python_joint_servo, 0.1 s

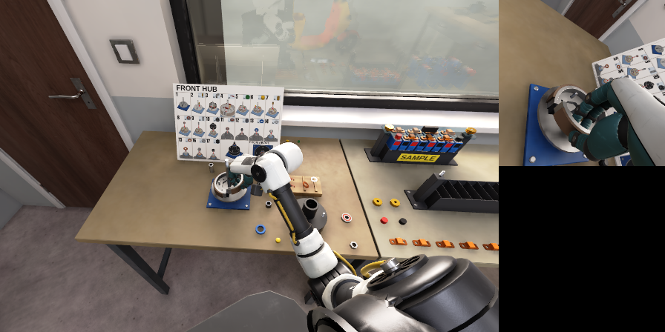R joints 9 14 119 32 -83 -22, 477 -217 94, 16 3 -99, 83 54 15, 6, tips 16 35 124, 24 57 125, 6 56 125, -10 43 56, -22 41 51. Torso joints 400. Base. Head -27 46. Camera 67 -41 653, 61 -31 -73, -45 -89 0
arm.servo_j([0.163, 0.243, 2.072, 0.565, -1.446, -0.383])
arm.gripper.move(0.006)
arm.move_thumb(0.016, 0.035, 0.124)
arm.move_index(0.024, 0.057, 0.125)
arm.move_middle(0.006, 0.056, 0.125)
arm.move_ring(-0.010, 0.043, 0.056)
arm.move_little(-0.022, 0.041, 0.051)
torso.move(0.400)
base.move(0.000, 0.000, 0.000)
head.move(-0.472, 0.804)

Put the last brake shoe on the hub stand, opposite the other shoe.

arm.servo_j([0.158, 0.254, 2.065, 0.586, -1.421, -0.378])
arm.gripper.move(0.000)
arm.move_thumb(0.017, 0.054, 0.116)
arm.move_index(0.022, 0.049, 0.122)
arm.move_middle(0.006, 0.047, 0.121)
arm.move_little(-0.021, 0.040, 0.052)
